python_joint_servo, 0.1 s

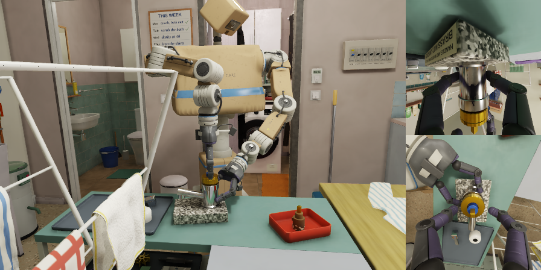R joints 92 3 -109 53 -76 13 150, 481 -154 152, 0 0 -100, 99 -17 0, 58, tips 0 -38 146, 0 37 147. L joints 47 -6 -98 46 8 -6 -28, 478 -150 61, 52 -74 -43, 81 58 0, 44, tips 0 29 145, 0 -31 146. Torso joints 614. Base. Camera 1307 -333 448, -96 19 -21, 20 98 -3
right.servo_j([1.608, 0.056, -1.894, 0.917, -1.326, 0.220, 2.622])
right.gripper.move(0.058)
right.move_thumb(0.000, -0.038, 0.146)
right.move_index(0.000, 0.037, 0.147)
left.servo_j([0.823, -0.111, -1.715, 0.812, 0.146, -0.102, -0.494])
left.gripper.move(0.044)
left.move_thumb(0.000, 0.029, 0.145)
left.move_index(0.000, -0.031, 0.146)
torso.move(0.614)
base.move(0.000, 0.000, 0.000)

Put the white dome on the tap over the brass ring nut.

right.servo_j([1.749, 0.084, -2.011, 1.046, -1.282, 0.362, 2.579])
right.gripper.move(0.066)
right.move_thumb(0.000, -0.043, 0.146)
right.move_index(0.000, 0.042, 0.146)
left.servo_j([0.827, -0.099, -1.707, 0.840, 0.140, -0.132, -0.496])
left.gripper.move(0.029)
left.move_thumb(0.000, -0.003, 0.132)
left.move_index(0.000, 0.015, 0.124)
torso.move(0.608)
